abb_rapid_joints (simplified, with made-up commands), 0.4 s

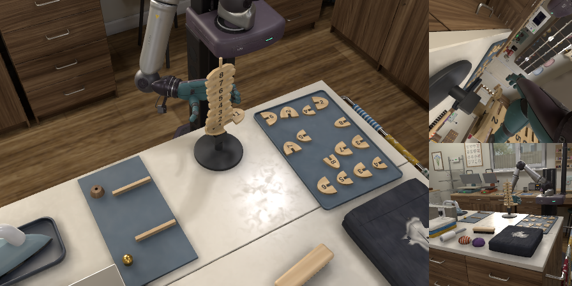R joints 72 50 4 104 -113 -94 -68, 408 -263 1011, 99 10 -2, -10 99 -8, 96, tips 13 -36 107, 21 130 108, 4 125 110, -13 122 109, -32 118 92. Torso joints 712. Base. Camera 1213 -744 1950, -57 33 -75, 49 87 1
MoveAbsJ [71.9,50.0,3.9,103.6,-112.8,-94.0,-67.7], v10, fine, tool0;
g_MoveTo 96.0;
Set_thumb [13.0,-36.0,107.2];
Set_index [20.9,129.7,108.0];
Set_middle [3.9,125.3,110.4];
Set_ring [-12.8,122.4,108.8];
Set_little [-31.6,118.1,91.5];
Set_torso [712.4];
Set_base [0.0,0.0,0.0];

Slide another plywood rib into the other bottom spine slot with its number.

MoveAbsJ [71.2,50.2,4.3,103.2,-112.1,-93.6,-67.0], v10, fine, tool0;
Set_thumb [15.0,-33.7,108.1];
Set_index [20.9,126.0,109.9];
Set_middle [4.1,127.9,109.8];
Set_ring [-12.4,129.3,105.5];
Set_little [-29.9,123.0,85.4];
Set_base [0.0,-0.1,0.0];
